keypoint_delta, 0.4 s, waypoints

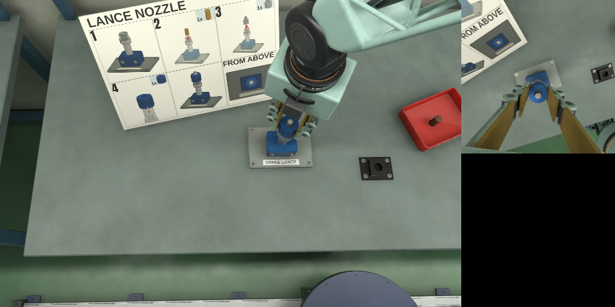R 126 733 292, 0 100 0, 90 0 -44, 41. Camera 894, 0 96 30, 100 0 0

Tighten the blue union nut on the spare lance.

R500500500525500513475500487
